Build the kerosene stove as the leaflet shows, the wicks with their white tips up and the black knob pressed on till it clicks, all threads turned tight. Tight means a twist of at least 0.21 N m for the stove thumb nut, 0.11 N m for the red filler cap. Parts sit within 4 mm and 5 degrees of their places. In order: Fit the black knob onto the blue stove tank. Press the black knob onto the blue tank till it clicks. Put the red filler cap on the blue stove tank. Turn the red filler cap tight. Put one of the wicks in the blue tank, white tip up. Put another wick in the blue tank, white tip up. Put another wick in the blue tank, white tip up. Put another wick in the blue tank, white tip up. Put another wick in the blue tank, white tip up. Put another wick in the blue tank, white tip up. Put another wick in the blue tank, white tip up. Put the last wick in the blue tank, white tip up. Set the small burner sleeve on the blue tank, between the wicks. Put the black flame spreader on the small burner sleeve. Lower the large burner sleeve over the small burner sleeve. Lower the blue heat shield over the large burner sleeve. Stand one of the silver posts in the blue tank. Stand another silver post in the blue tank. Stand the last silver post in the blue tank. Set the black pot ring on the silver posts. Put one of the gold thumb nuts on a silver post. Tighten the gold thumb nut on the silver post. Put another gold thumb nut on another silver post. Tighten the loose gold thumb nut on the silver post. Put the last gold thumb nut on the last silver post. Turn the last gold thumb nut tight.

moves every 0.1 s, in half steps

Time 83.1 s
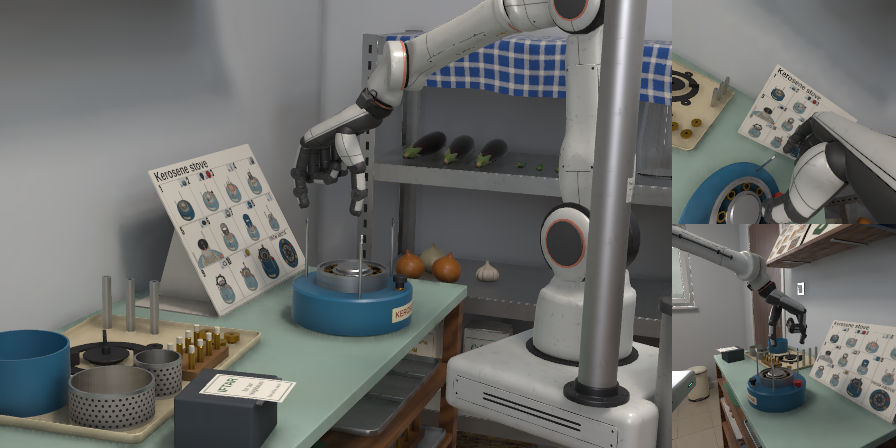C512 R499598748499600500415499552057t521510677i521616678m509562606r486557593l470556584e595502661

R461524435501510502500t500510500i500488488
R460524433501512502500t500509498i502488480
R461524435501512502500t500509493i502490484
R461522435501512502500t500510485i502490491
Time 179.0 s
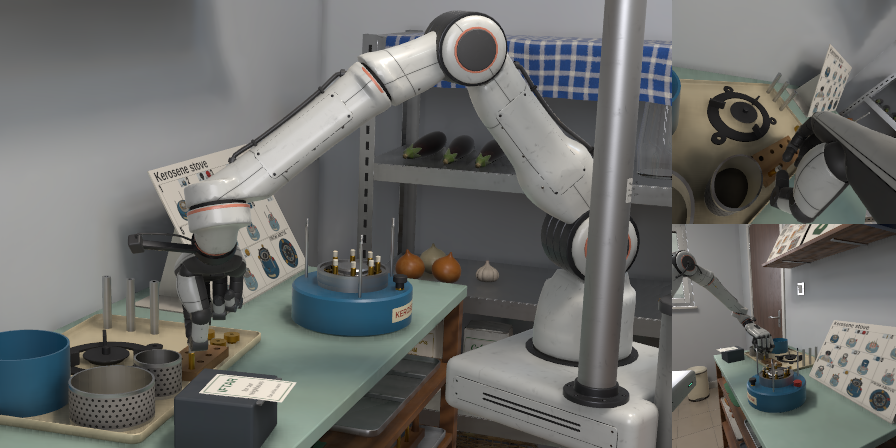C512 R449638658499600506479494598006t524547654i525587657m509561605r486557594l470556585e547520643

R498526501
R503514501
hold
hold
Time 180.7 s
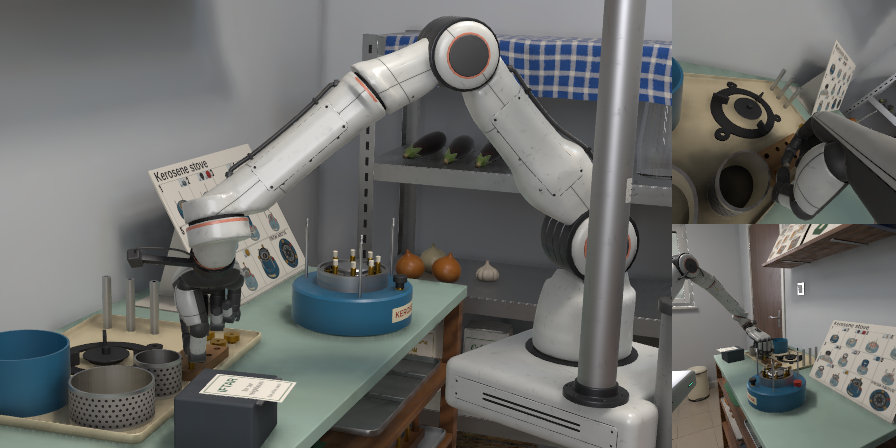C512 R448642658499600506478494597000t525553654i526578656m509562599r486557589l470556580e545521643

R501496502m500500496r500501496
R503482501i501494497m500500496r500501496l500501497
R504464503501502502500m500500496r500501496l500501497
R512454514499508503500m500500496r500501496l500501497
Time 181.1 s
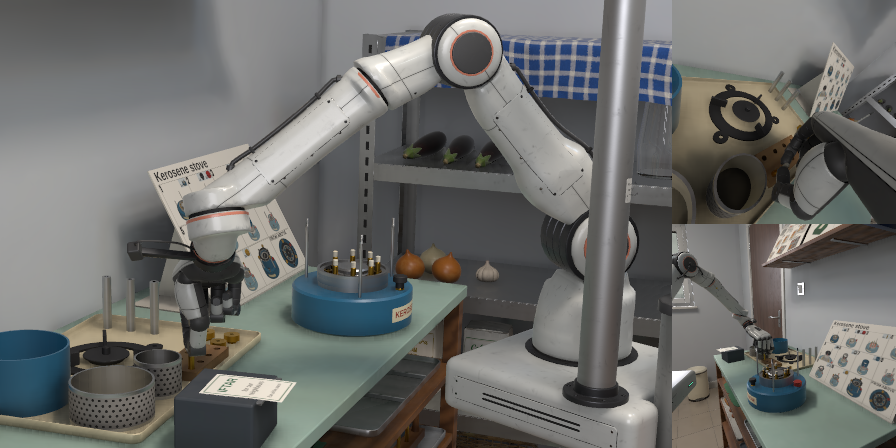C512 R448639658498600506478494597000t525553654i526578656m509562594r486558584l470558576e547520643

R525456532496514502500m500501496r500501497l500501497
R539460556495522503500
R552464573493530504500m500502498r499502498l500501498
R555468580493532504500
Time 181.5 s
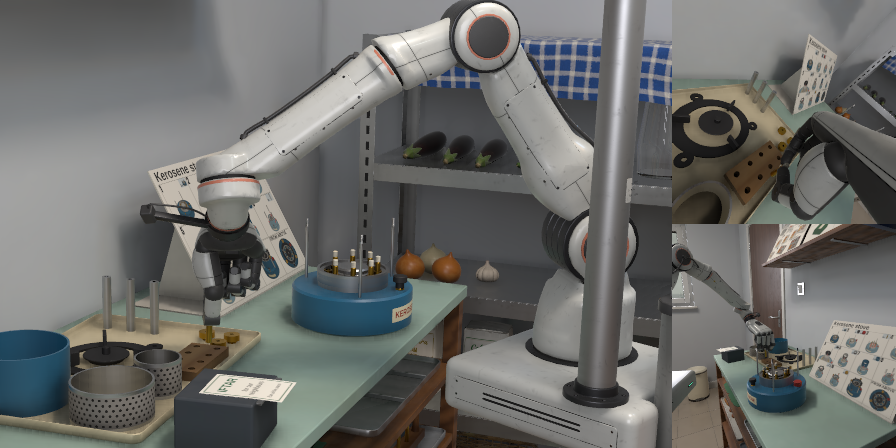C512 R456630669496600503495497600000t525553654i526578656m509563590r486559581l469559573e554514649

R555470580493534504500
R554472578496536504500r500502499
R553472576496536504500
R553472574496536504500
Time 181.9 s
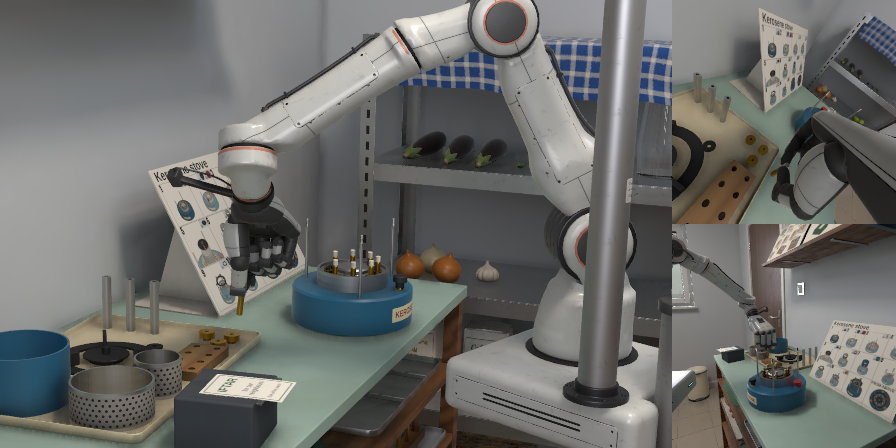C512 R467624686492600499520503598000t525553654i526578656m509564589r486561579l469559572e562510655

R554472572496538506500
R550474569496536506500
R551474571496536506500
R551474571498536505500
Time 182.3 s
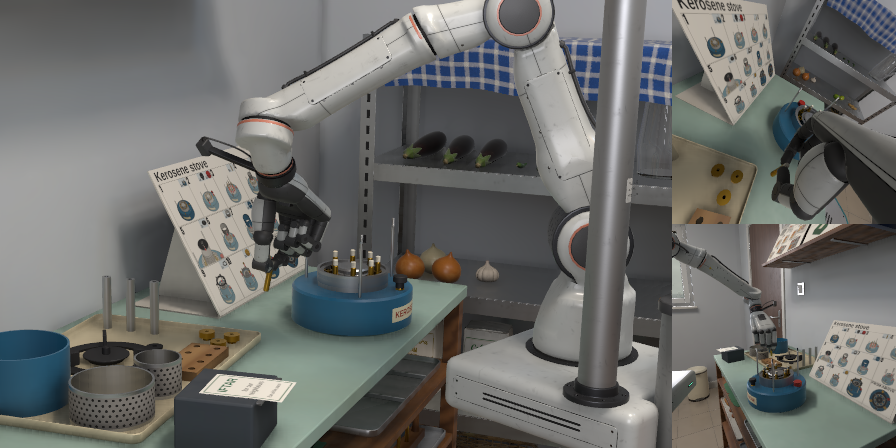C512 R478618702485599498546509588000t525553654i526578656m509564589r486561579l469559572e569507660

R550474569499536507500
R550474569499536507500
R551474571499536507500
R554474573499538507500
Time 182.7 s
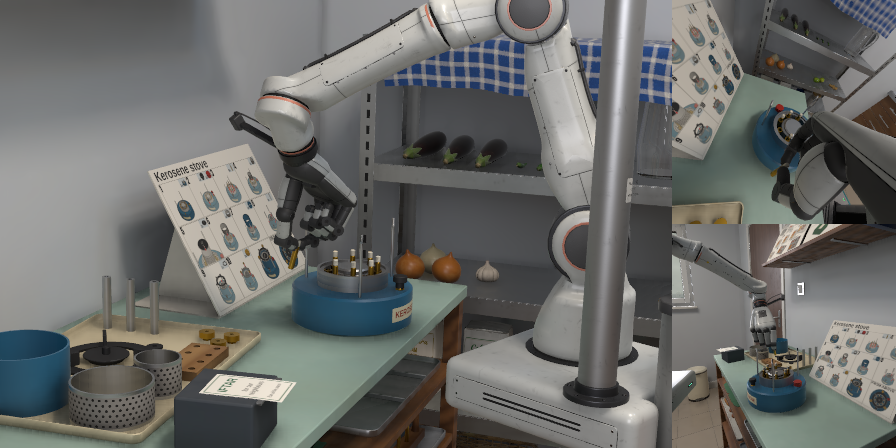C512 R488612718479598501568514572000t525553654i526578656m509564589r486561579l469559572e575505663

R555476575501536506500
R557482579502536508500
R554496578502534508500
R545516564503528505500
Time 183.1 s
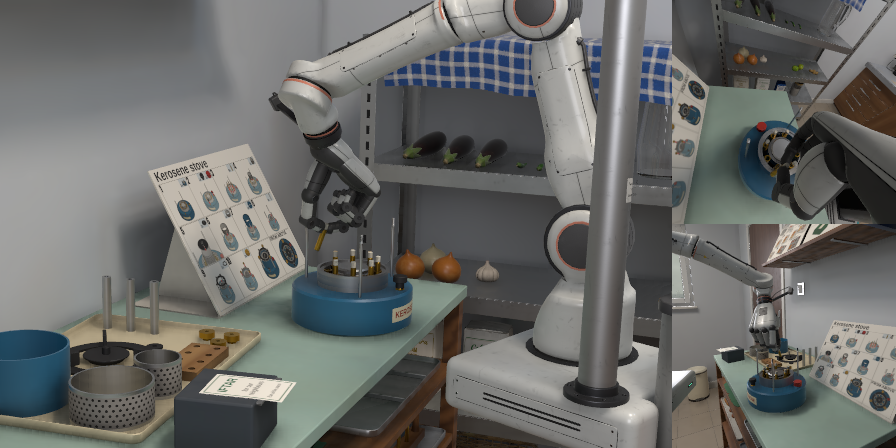C512 R500609735473596507583520551000t525553654i526578656m509564589r486561579l469559572e579505666

R534532546504524503500
R519536524503516501500
R509532509503508501500
R503518501
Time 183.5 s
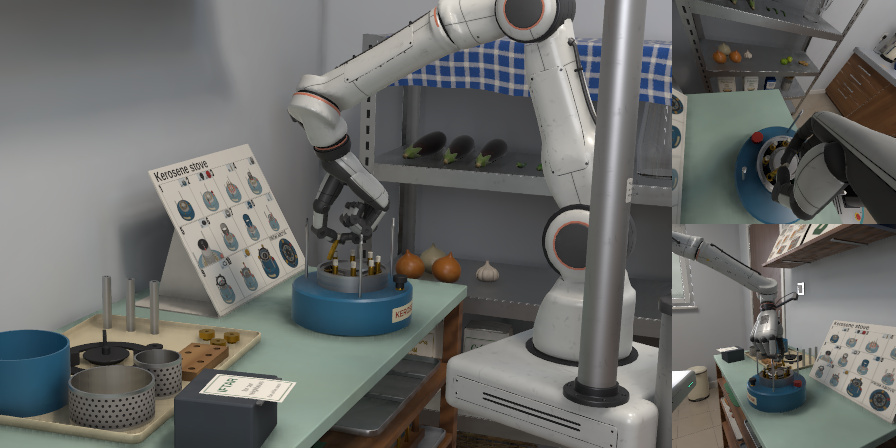C512 R504616742472595511589521541000t525553654i526578656m509564589r486561579l469559572e576506669

hold
R502498499500500500500
hold
R500498500
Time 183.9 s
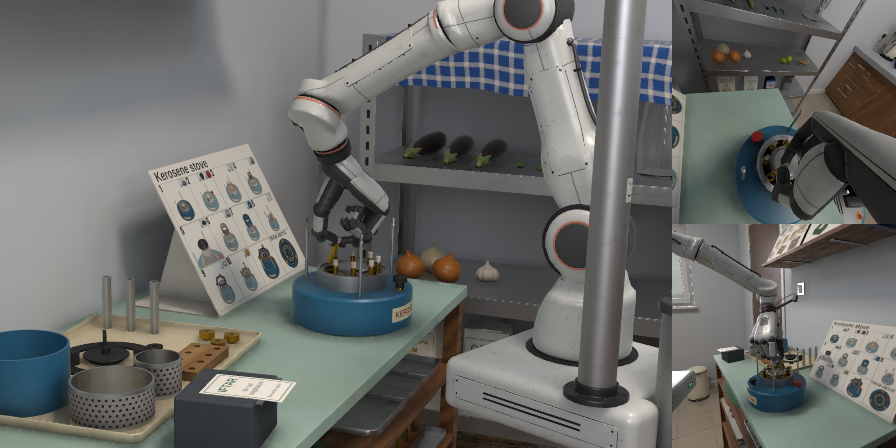C512 R504617742472595511589521541000t525553654i526578656m509564589r486561579l469559572e576506669

R497502499
R495504498
R495506498
R500506500
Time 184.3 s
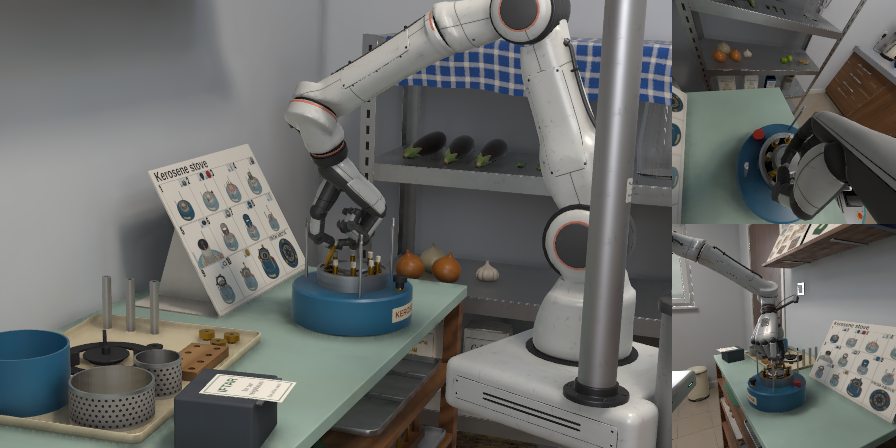C512 R503618742472595512589521541000t525553654i526578656m509564589r486561579l469559572e575506670

R503508501
R504508500
R504506498499502498500
R504502498497502495500
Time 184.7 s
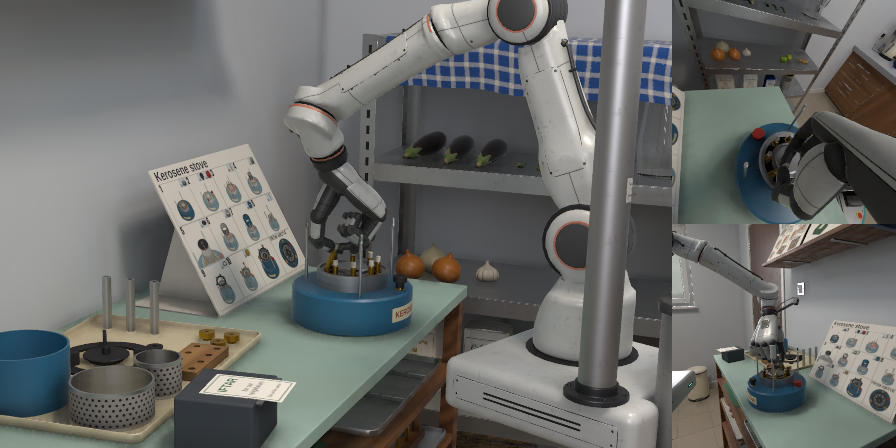C512 R503620742473596511589520540000t525553654i526578656m509564589r486561579l469559572e574507670

R500500500496500487500
R494500501495500480500
R487502502493500477500
R486502503492500475500
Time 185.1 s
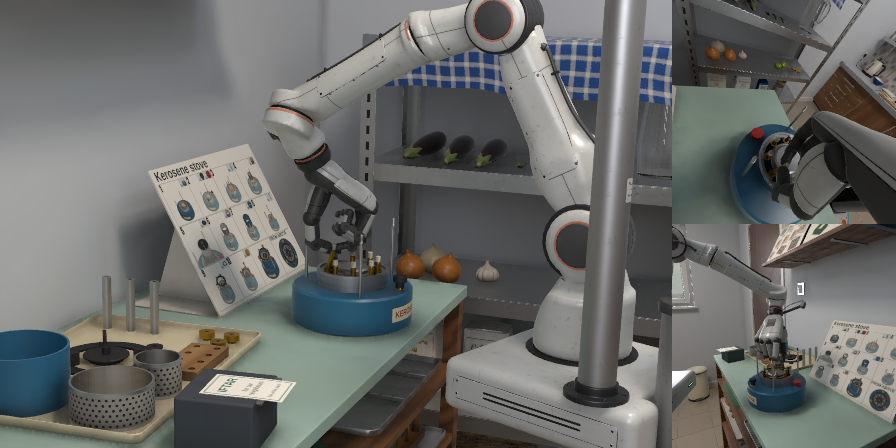C512 R502621742488599507592508539000t525553654i526578656m509564589r486561579l469559572e566510674

R487504504493502472500
R488508504493502472500
R492510502495500480500
R498510501
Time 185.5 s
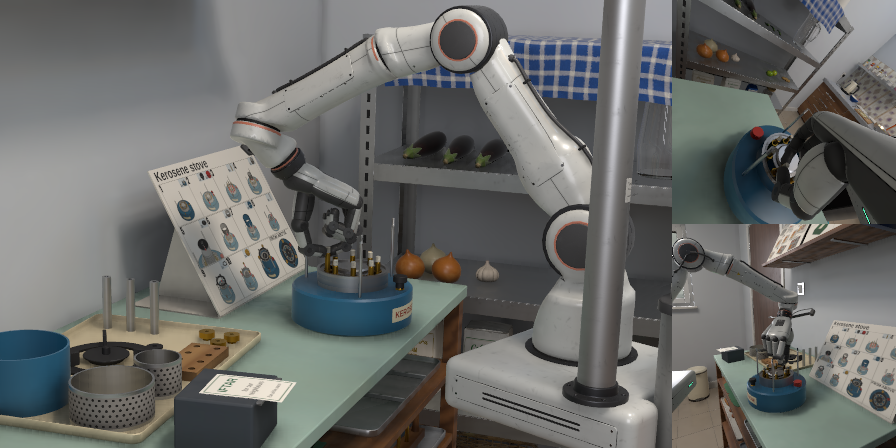C512 R501622742506600502592494538000t525553654i526578656m509564589r486561579l469559572e554518679

R502510499499500498500
R502510499
R500510500
hold
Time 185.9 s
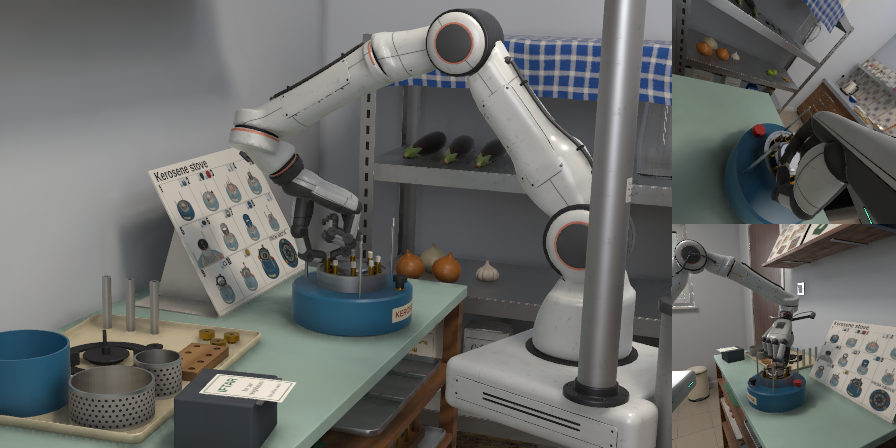C512 R501625742506600502592494538000t525553654i526578656m509564589r486561579l469559572e552519680

hold
hold
Rt501504499i501497499
R503500501t500500499i500499500
Rt500499500i500501500
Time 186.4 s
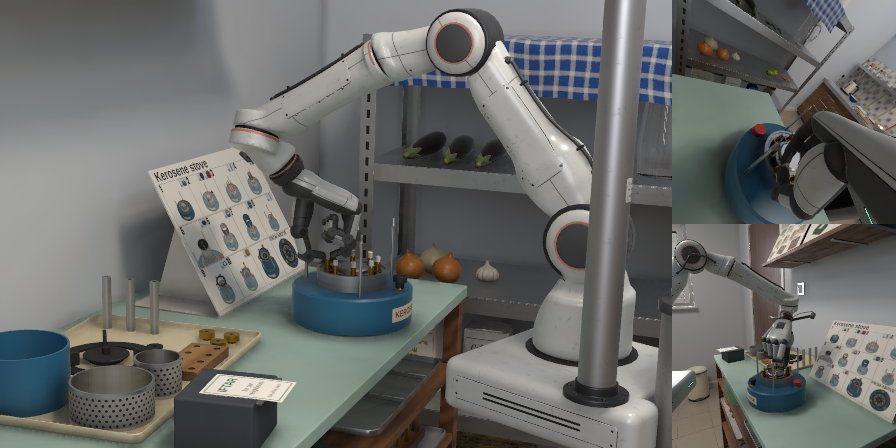C512 R501625742506600502592494538000t525552654i526579657m509564589r486561579l469559572e552519680

Rt500498500i500502500
Rt500498500
R502498499t500497500i499503500
Rt500495500i499506500m500499506r500497504l501498505
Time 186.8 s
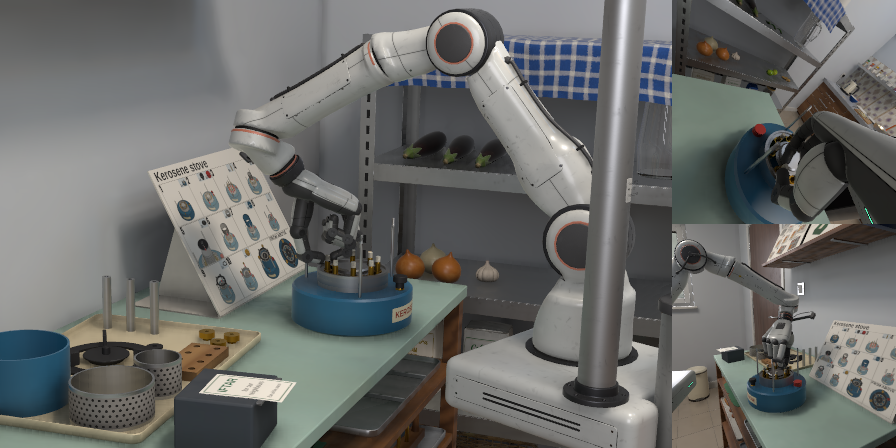C512 R501625742506600502592494538002t524550654i526581657m509564589r486561579l469559572e552519680

Rt500497500m500499508r500496505l500498504
Rm500500508r500497508l501497508
Rm499500508r500499505l501499504
Rm500500503
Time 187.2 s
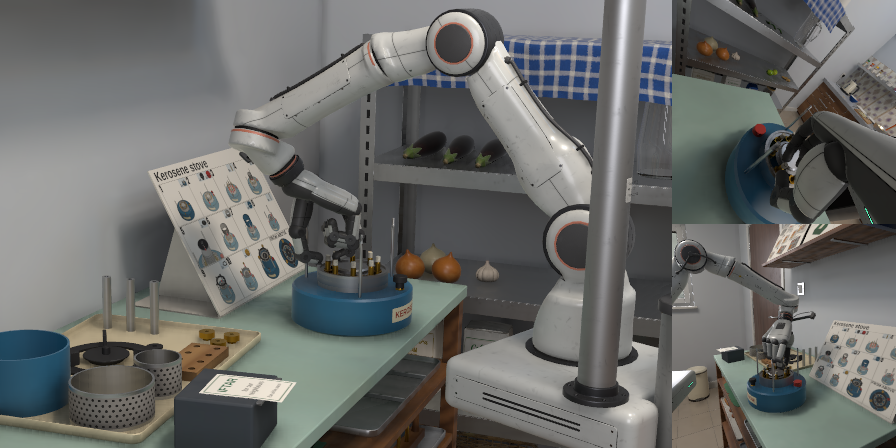C512 R501625742506600502592494538007t524547654i525586657m509563599r486557587l469556579e552519680

Rm500500503r500500503l500500502
Rm500500503
Rr500500503l500500502
Rm500500503r500500503l501500502
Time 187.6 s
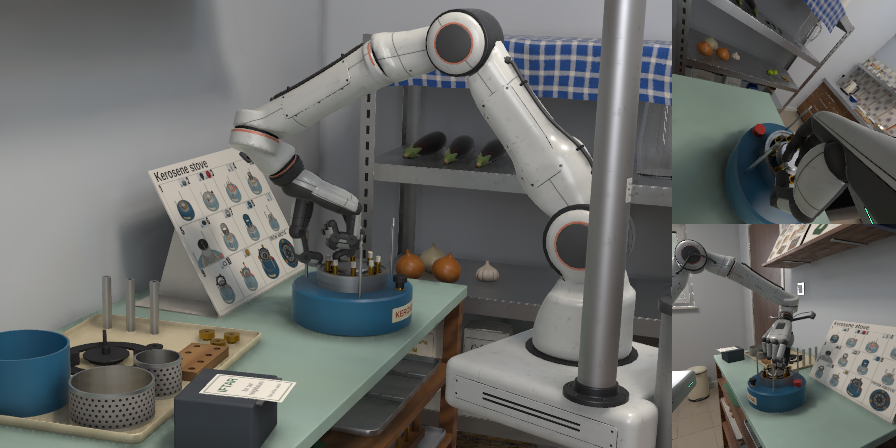C512 R501625742506600502592494538007t524547654i525587657m509563603r486557590l469556581e552519680

Rm500499502r500500503l501500502
Rl501500502
Rl500499502
hold
R502492499
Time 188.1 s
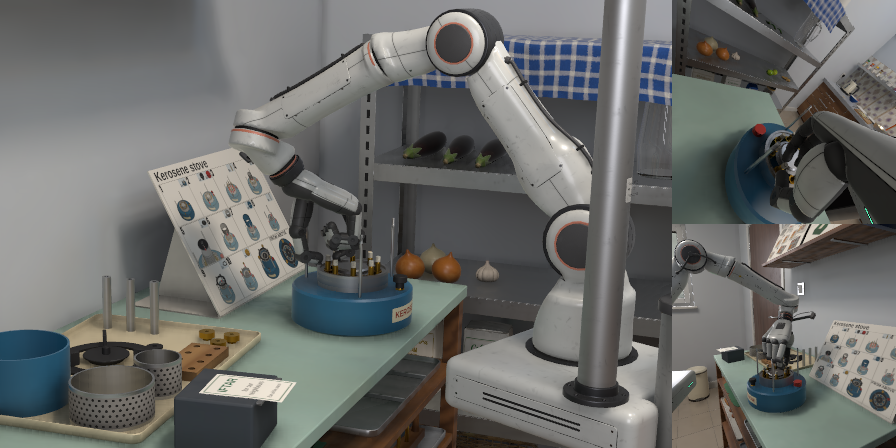C512 R501625742506600502592494538006t524547654i525587657m509562605r486557593l469555585e552519680

R502478499
R502464499
R504456500
R504458500
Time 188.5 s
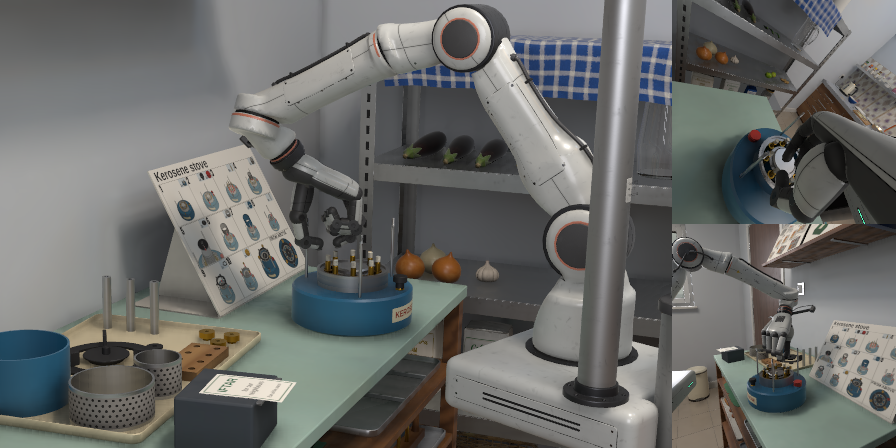C512 R501617742506600502592494538006t524547654i525587657m509562605r486557593l469555585e554518679

R502468499
R502480499
hold
hold
hold
